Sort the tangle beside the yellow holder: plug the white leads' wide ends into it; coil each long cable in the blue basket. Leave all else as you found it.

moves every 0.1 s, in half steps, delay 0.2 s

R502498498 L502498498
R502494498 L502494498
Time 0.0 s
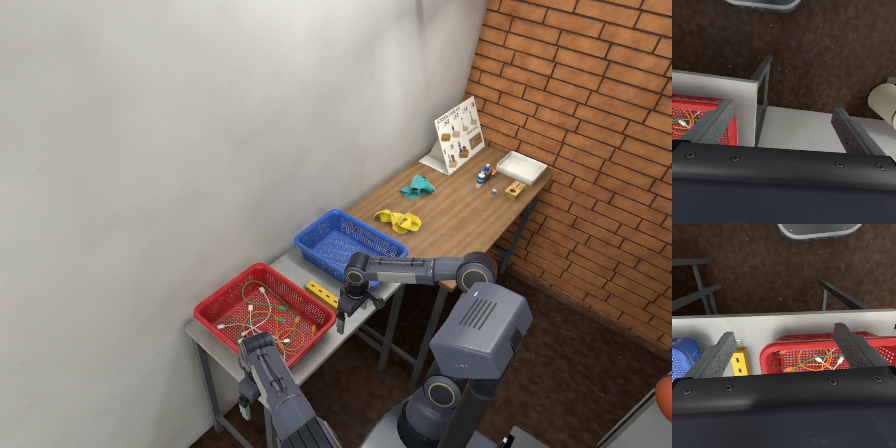C541 R528785466500600500439500421110e599703442 L468786399500600500439500421110e501703332

R502482498e498484500 L500482498e500484502
R500468498e498466502 L500468500e498466502
R500454500e498456502 L502454500e498456500
R502446500e502456498 L502446498e502456498
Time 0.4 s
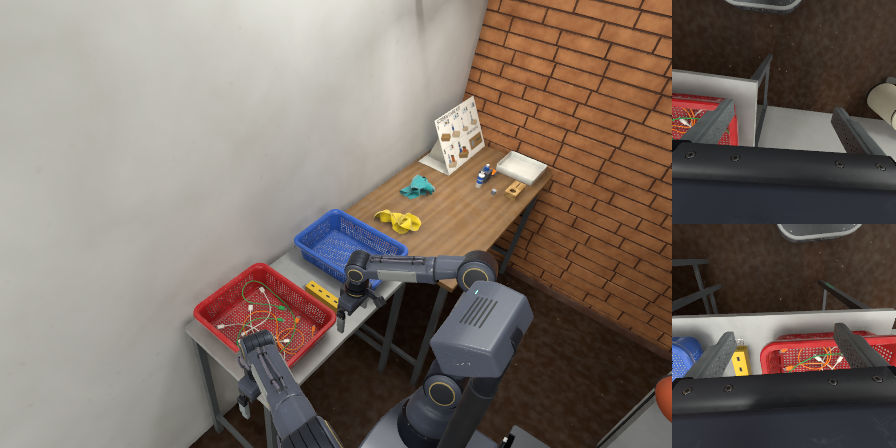C541 R528781466500600500439500421110e599699442 L467782399500600500439500421110e501699332

R502452498e502460498 L502452498e502458500
R502456498e500460500 L502458498e500460500
R502458498e498460500 L502460498e498460500
R502460498e498460500 L500460498e498460500
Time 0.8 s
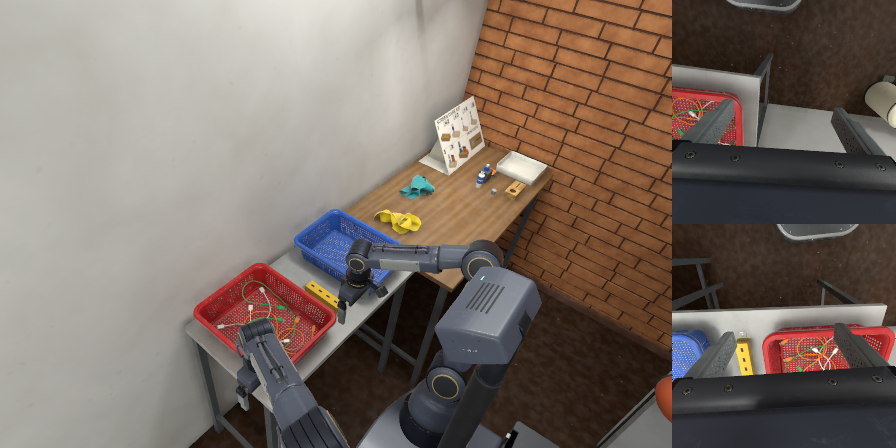C541 R528771466500600500439500421110e599690441 L468771399500600500439500421110e501690332

R502462498e498460502 L502462498e500460502
R502464500e498460502 L502462500e500460502
R502470500e496460502 L502470500e498460504
R500486498e496476502 L502486498e498476504
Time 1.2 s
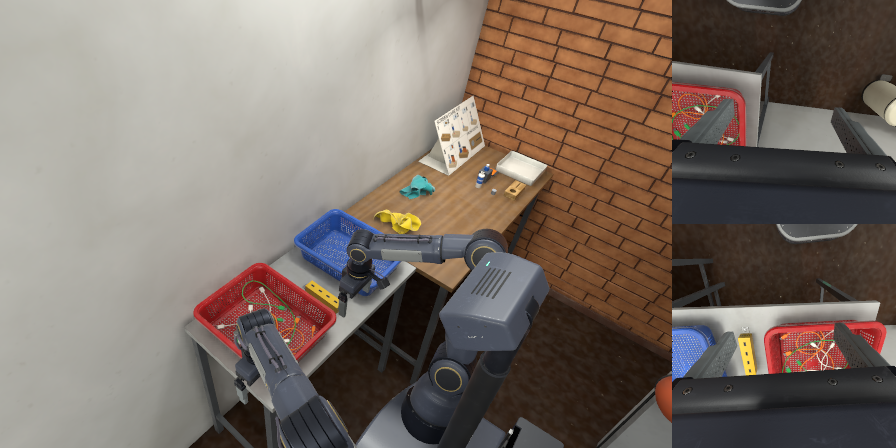C541 R528762466500600500439500421110e599681442 L468762399500600500439500421110e501681332

R500496498
hold
hold
hold
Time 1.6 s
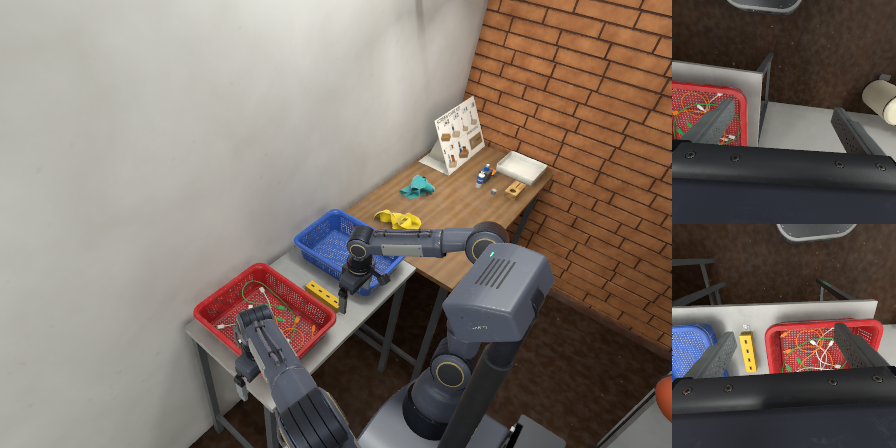C541 R528761466500600500439500421110e599678442 L468761399500600500439500421110e501678333

hold
B504496499
B512487497
B522477495
B531469493
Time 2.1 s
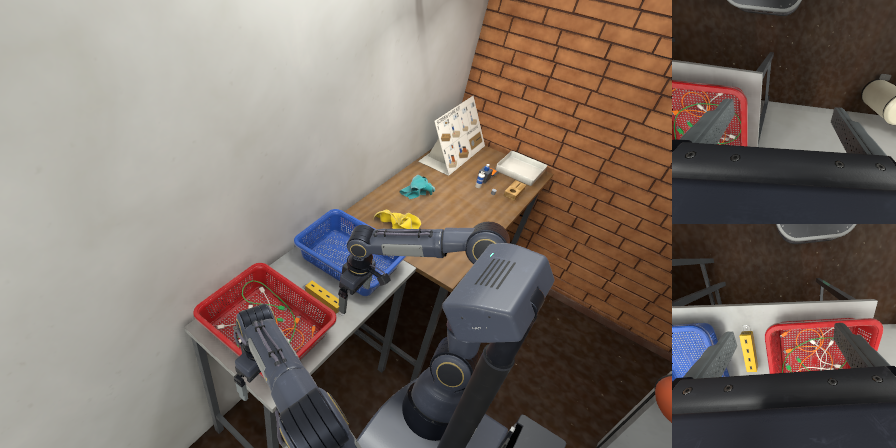C541 R528760467500600500439500421110e599678445 L468760400500600500439500421110e500678336

B537461492
B540458491
B540458491
B538461491
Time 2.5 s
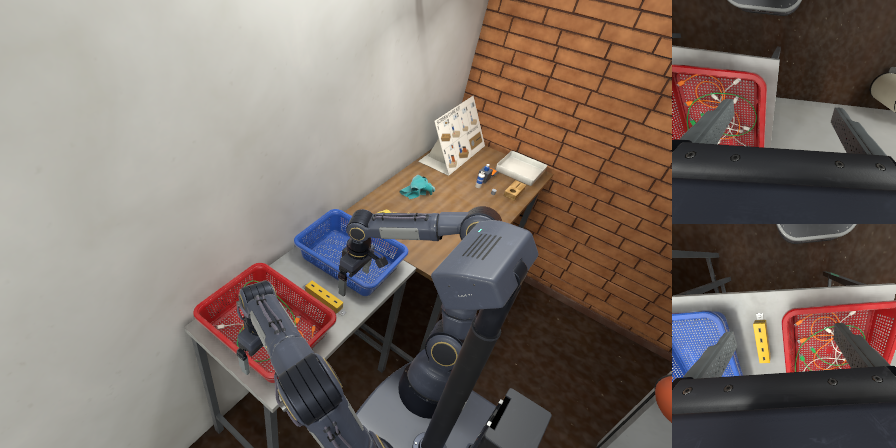C541 R528760489500600500437500422110e598678466 L466761424500600500437500422110e497678360

B533466492
B525474494
B516482496
B507493498
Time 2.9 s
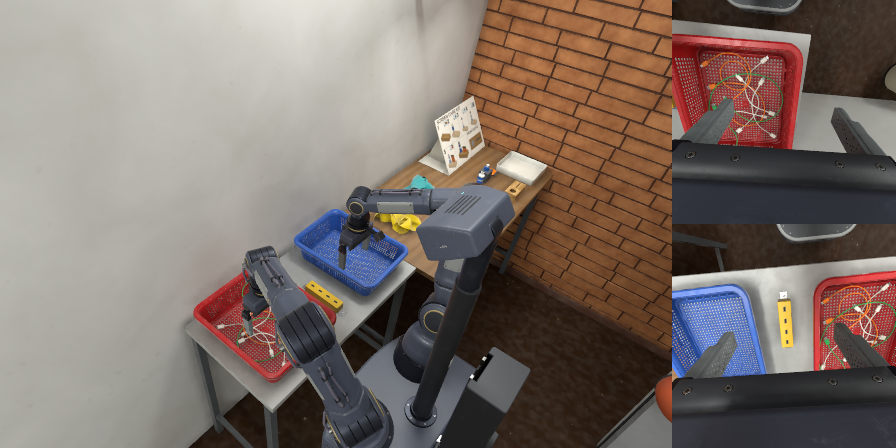C541 R529761513500600500435500424110e599678486 L465761449500600500435500424110e495677382

hold
hold
hold
hold
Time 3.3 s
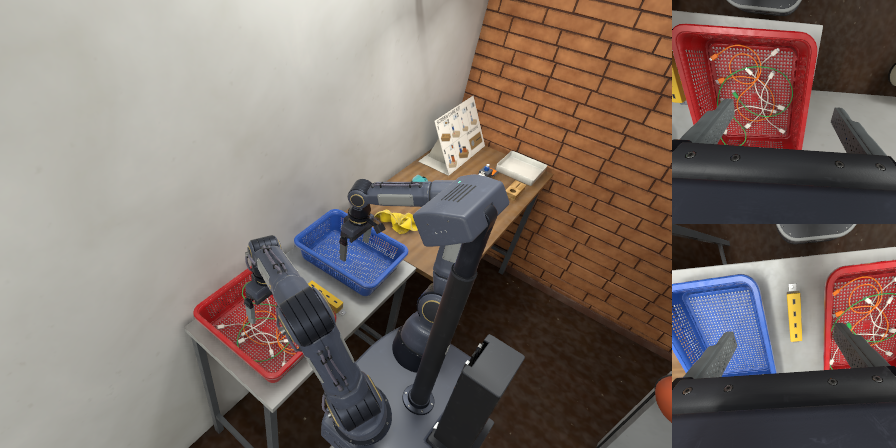C541 R529760516500600500435500424110e599678489 L465760453500600500435500424110e495677385

hold
hold
hold
B504500500
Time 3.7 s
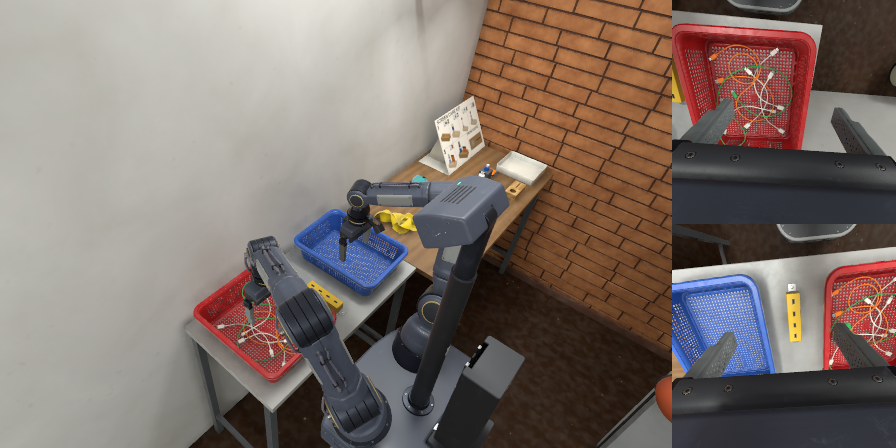C541 R529760517500600500435500424110e599678489 L465761454500600500435500424110e495678385

B514500500
B524500500
B524500500
B515500500
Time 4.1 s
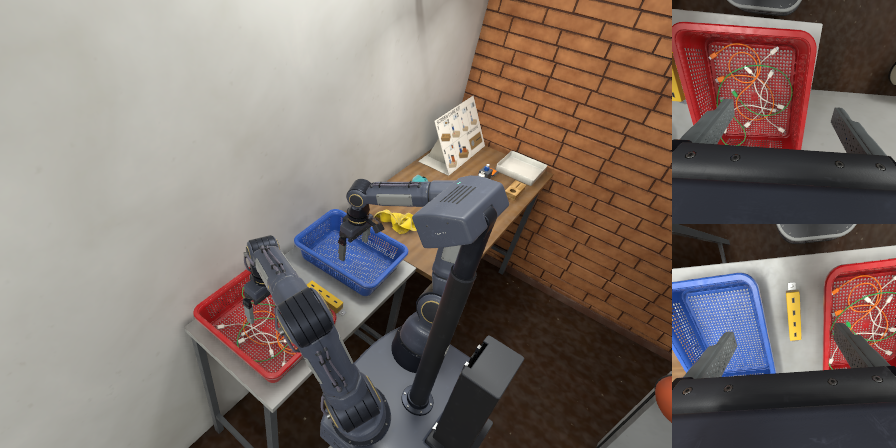C541 R527760519500600500435500424110e594678493 L463760455500600500435500424110e491678389

hold
hold
hold
hold
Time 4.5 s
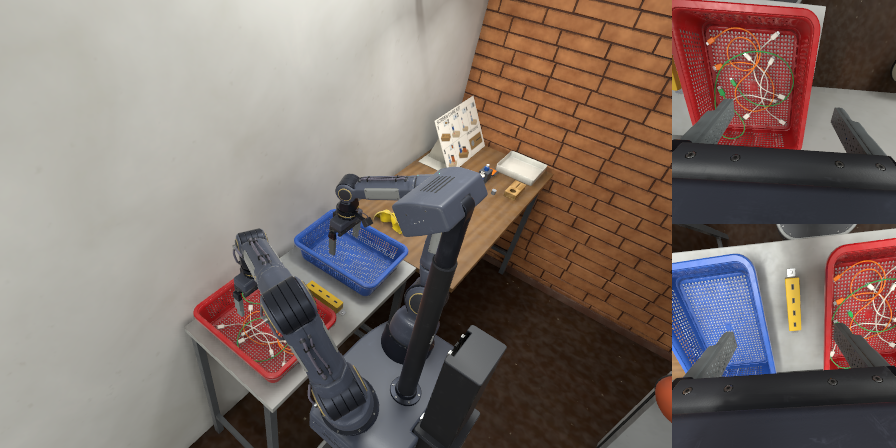C541 R522760523500600500435500424110e592677495 L458761460500600500435500424110e488677391

hold
hold
hold
R504496498496484504460 L496508506500516504460
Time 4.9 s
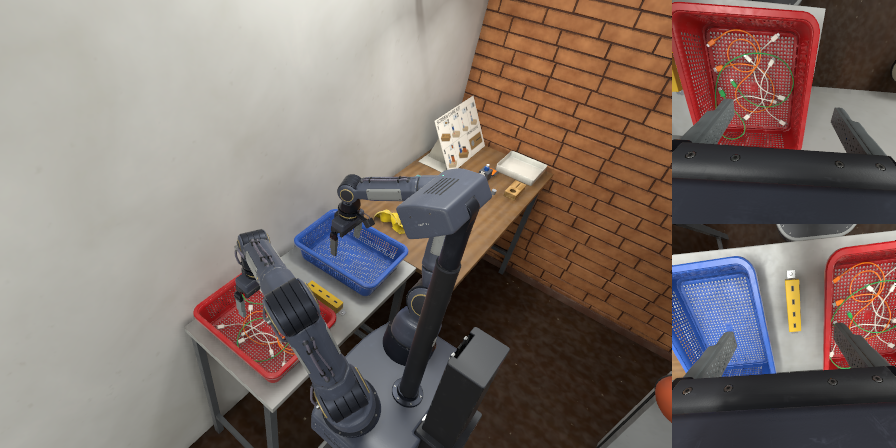C541 R522760523500600500435500424110e591678495 L458761460500600500435500424110e488678391

R504494500492466508460 L487520519498536508460
R506492500487444517460 L474536535493564514460
R510488500483428525500 L466548546489586519500
R512484499485418531460 L464554552485596521500
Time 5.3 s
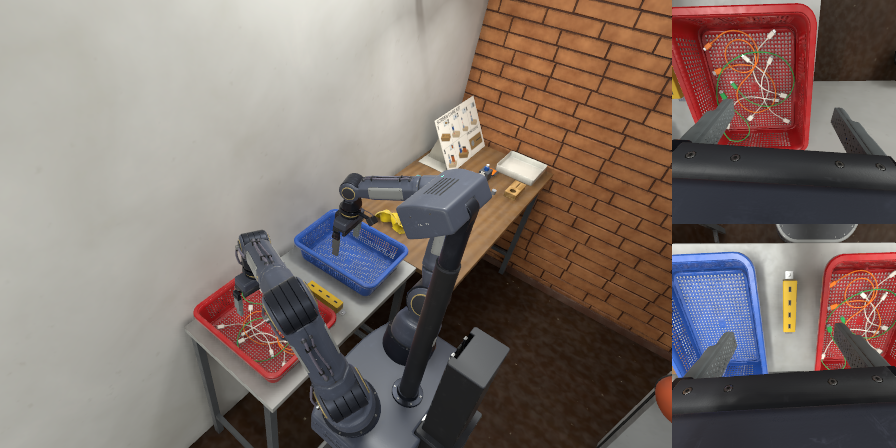C541 R523760523496600495449494414105e594678494 L456764462496600499422496438110e485679397

R510484500490418535473 L464552550483594519460
R510484500492416540500 L462552550479594517460
R512484499494416544500 L462552550475594517460
R510484500498420546500 L462552550471592517460
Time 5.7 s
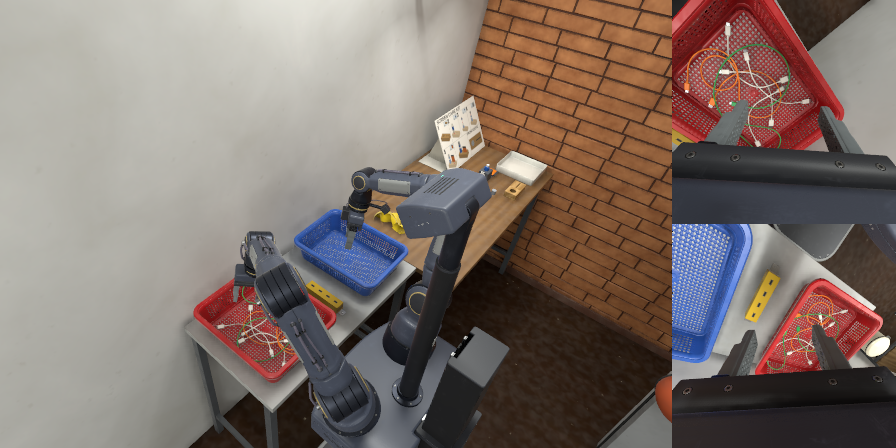C541 R525757523480595477511479403056e598678493 L448776474480598495402480507070e479685411

R510484500502426548500 L462552550465594518460
R508486500504442540500 L462552552461592516468
R506490498503462528500 L462554550459590514500
R504496498503482514500 L462558540465572512500
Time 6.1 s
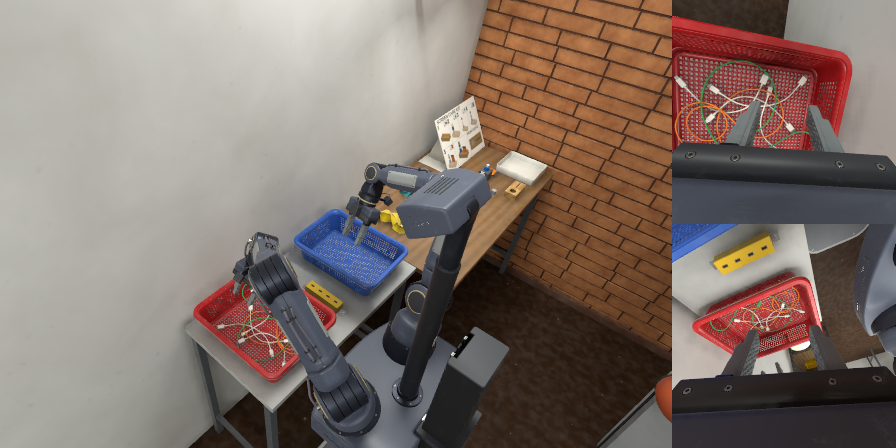C541 R527754523466586461567493426056e599678493 L439788485463592492434480573037e474694427

R502498496500494504500 L463564526472552509500
L462574510484530505500
L462582496
L459588488
